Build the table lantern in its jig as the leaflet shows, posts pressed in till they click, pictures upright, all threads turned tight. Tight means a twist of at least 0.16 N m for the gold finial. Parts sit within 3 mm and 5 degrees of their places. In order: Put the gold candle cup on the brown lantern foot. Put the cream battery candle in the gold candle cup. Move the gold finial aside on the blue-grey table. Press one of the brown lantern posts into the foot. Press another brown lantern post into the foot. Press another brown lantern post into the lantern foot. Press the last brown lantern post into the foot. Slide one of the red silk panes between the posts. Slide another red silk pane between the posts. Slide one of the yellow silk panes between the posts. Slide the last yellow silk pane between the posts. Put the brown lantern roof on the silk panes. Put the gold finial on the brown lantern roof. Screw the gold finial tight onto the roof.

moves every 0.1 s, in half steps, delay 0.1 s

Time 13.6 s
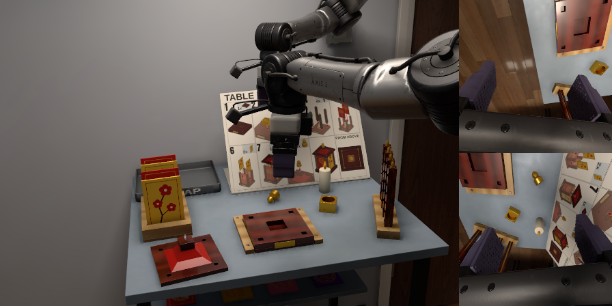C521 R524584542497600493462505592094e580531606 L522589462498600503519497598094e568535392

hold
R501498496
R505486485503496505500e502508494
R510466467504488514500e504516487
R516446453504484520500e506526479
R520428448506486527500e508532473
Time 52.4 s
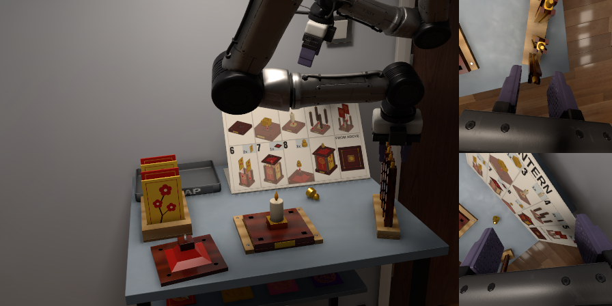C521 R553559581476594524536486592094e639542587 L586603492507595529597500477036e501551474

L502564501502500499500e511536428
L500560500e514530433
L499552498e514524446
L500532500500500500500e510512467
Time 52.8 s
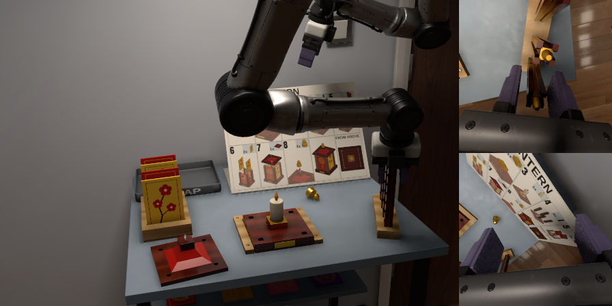C521 R553559581476594524536486592094e639542587 L586616492507595530597499477036e504557461

L500512500
hold
L500500500500500500464
hold
hold
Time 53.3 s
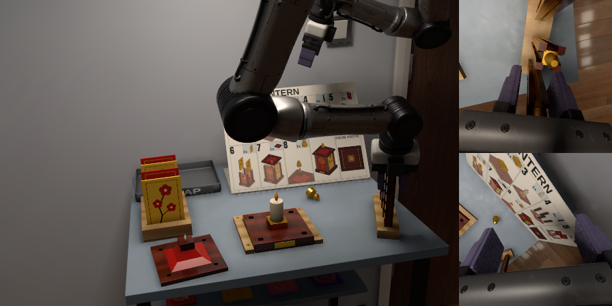C521 R553559581476594524536486592094e640541587 L586617492507595530597500477036e504558460

hold
hold
hold
hold
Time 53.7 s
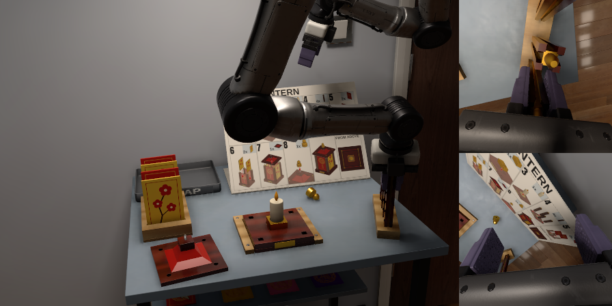C521 R553559581476594524536486592094e640541587 L586617492507595530597500477018e504558460

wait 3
L500474500
L498446501
L488426507500498500500
L473424515500494500500
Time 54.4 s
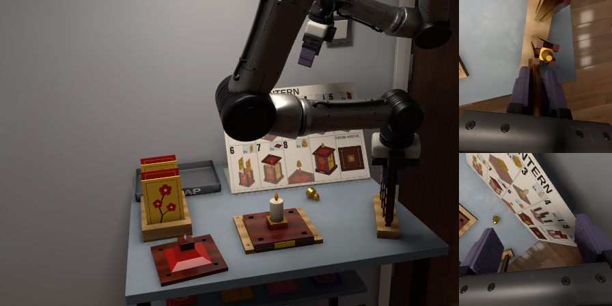C521 R553559581476594524536486592094e640541587 L586612492508595530597499477018e503557461

L448436528500492500500
L428456539499490502500
L411482546499486502500
L406502549500486500500
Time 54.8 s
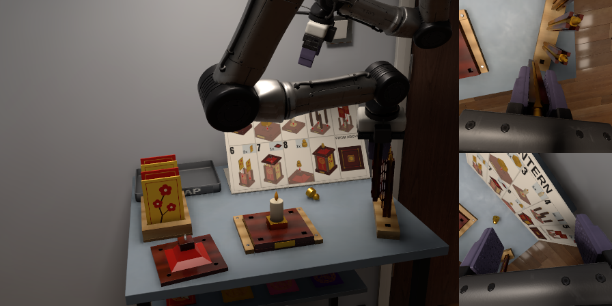C521 R553559581476594524536486592094e640541587 L574598498505595530599500483018e491550462

L403514546500486500500
L400516541502486501500
L398518532502484501500
L395518523500484500500
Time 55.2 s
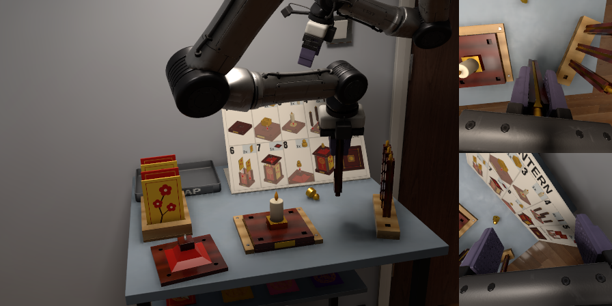C521 R553559581476594524536486592094e640541587 L553601508502595530600500494018e478542458

L393518514500484500500e451464456
L391518509500486500500e454464451
L394520499500486500500
L393518493500486500500
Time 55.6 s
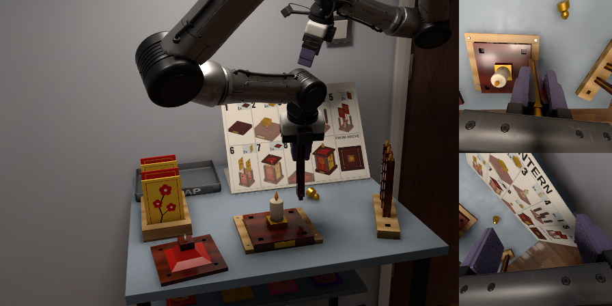C521 R553559581476594524536486592094e640541587 L531605510499595530600500505018e468534449

L398520490500486500500
L405522490499488502500
L425524492499490502500
L447524495500492500500
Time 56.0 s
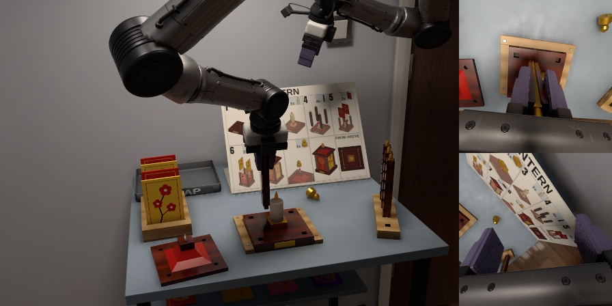C521 R553559581476594524536486592094e640541587 L510609509496595530599500514018e463528441

L474516496
hold
L500500500
hold
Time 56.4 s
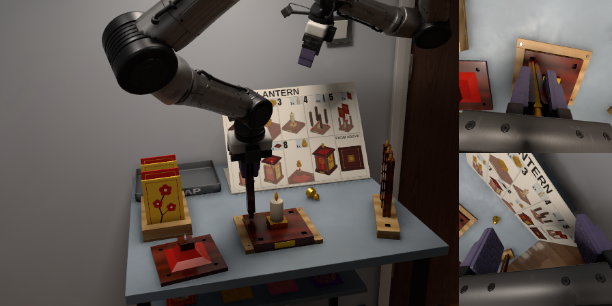C521 R553559581476594524536486592094e640541587 L505612508495595530599500517018e462527440

hold
L499504504
L500508506
L501510504
L501512502502500501500
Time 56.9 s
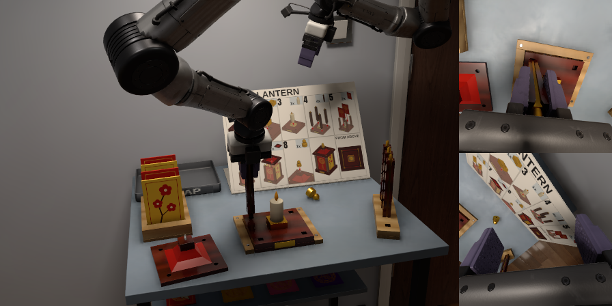C521 R553559581476594524536486592094e639541587 L505613509495595530599500517018e462528440

L500518500
L500522500
L499524502
L499524502
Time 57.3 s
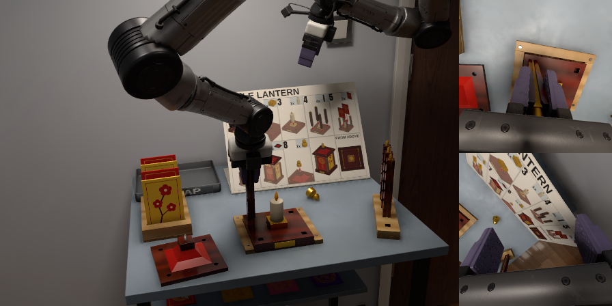C521 R553559581476594524536486592094e639541587 L505617509495595530599500517018e464530441

L499522502
hold
L500510500
L501500498
L501496498
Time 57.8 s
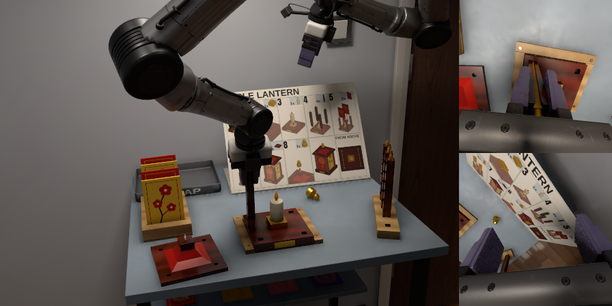C521 R553559581476594524536486592094e640541587 L505617509495595531599500517018e464530441

hold
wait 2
L501498498
L500500500498500499518
hold
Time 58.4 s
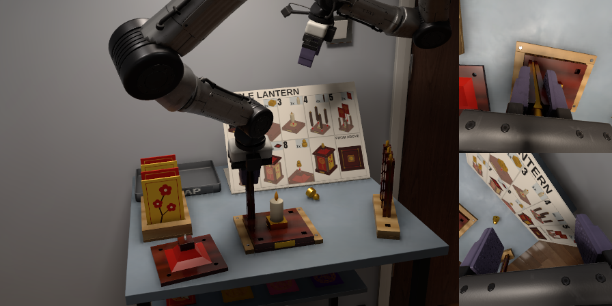C521 R553559581476594524536486592094e639541587 L505617509494595530599500517018e464530441

hold
hold
L500502500
hold
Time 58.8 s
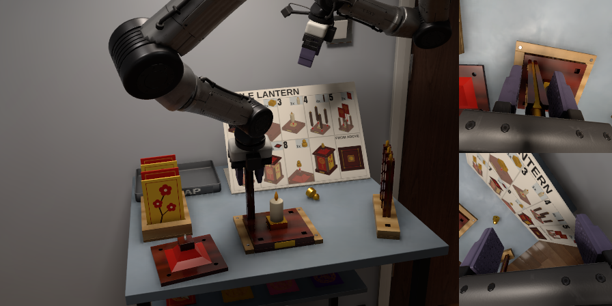C521 R553559581476594524536486592094e640541587 L505617509495595530599500517036e464530441

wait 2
L501474498
L501446498
L498424499
L502416501
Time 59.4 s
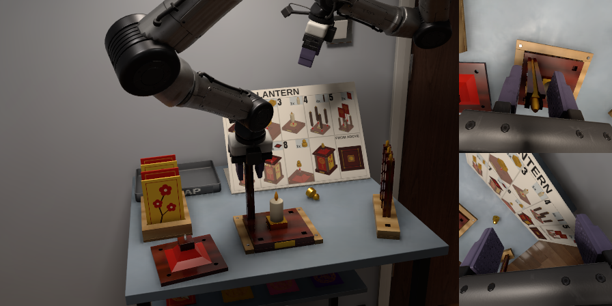C521 R553559581476594524536486592094e640541587 L505610509495595530599500517036e461525440

L518414501500502500500
L538420499500506500500
L564436496500510500500
L583456496500512500500
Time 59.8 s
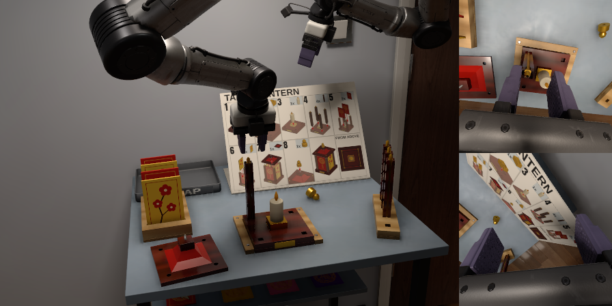C521 R553559581476594524536486592094e640541587 L510593508495595530599500514036e458521441

L600474495500512500500
L604486494500514500500
L609494493500516500500
L609500493500516500500
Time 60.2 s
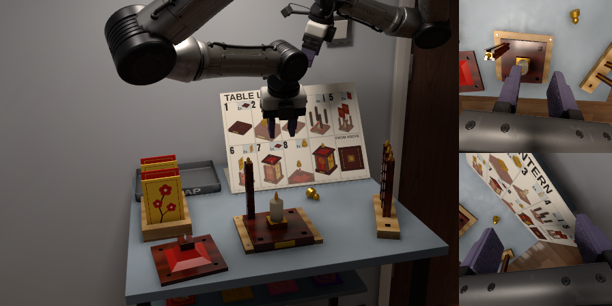C521 R553559581476594524536486592094e639541587 L531587507498595531600500505036e465529452

L611504494500514500500
L611508494501514498500
L609512493501516498500
L605512492500516500500
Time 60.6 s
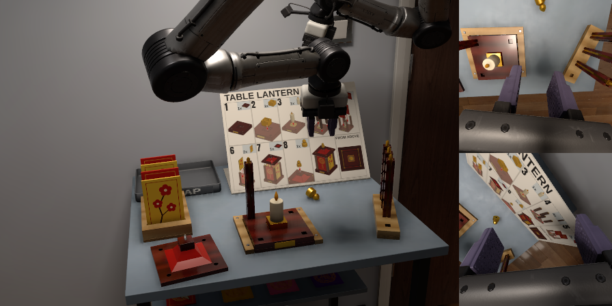C521 R553559581476594524536486592094e639541587 L554588506502595531600500494036e478540463

L605514492498514499500
L602516493500514500500
L596522493500514500500e581540529
L588526493500512500500
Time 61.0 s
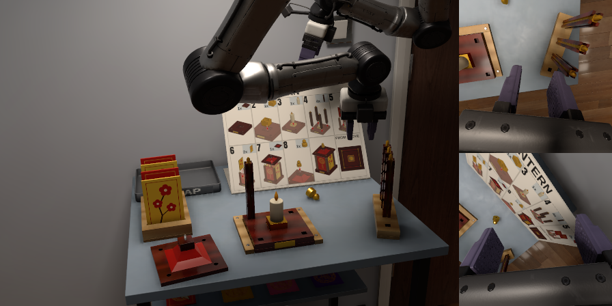C521 R553559581476594524536486592094e639541587 L575592504505595531599500483036e495549472

L568534495500510500500
L545534497
L521524498
hold
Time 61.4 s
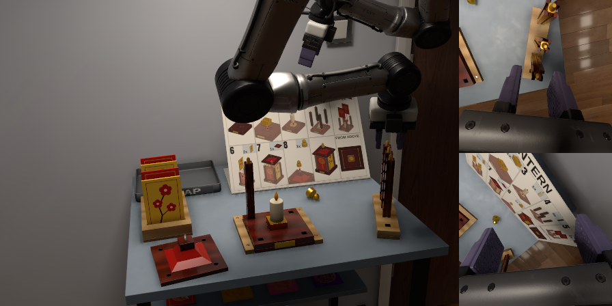C521 R553559581476594524536486592094e639542587 L587598503506595530597501478036e504553473

hold
L498498499500502500500
hold
L500500500
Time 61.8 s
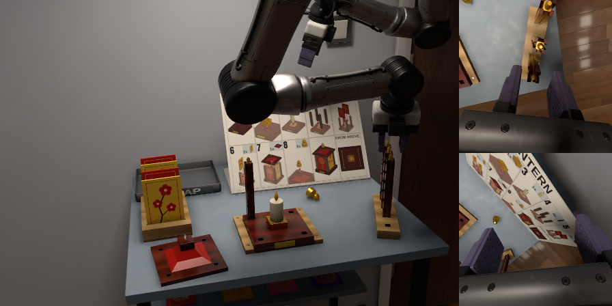C521 R553559581476594524536486592094e639542587 L588599503507595530597500477036e505553473

L500504500
L500524500
L501546498
L501560498
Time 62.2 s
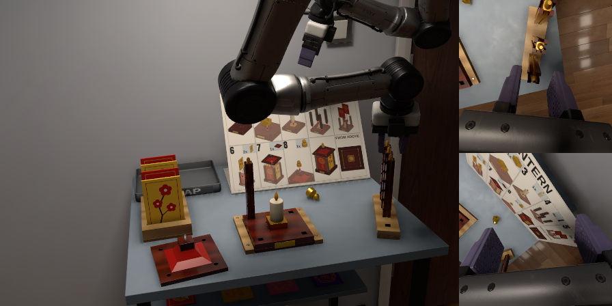C521 R553559581476594524536486592094e639542587 L588602503507595530597501477036e505554473

L500564500501500498500
L500560500
L500552500
L500530500
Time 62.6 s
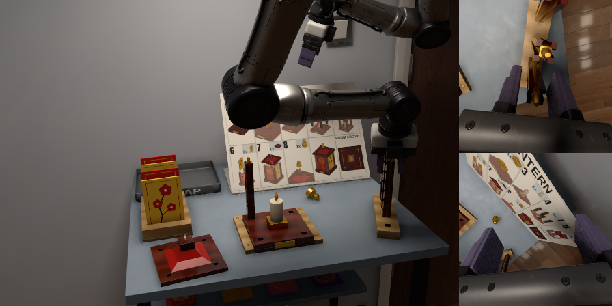C521 R553559581476594524536486592094e639541587 L588615503507595530597500477036e507556470

hold
hold
L500500500500500500464
L500500500
hold
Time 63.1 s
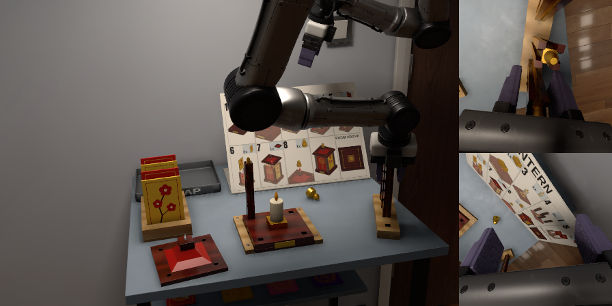C521 R553559581476594524536486592094e639541587 L588617503507595530597500477036e507556470

hold
hold
hold
hold
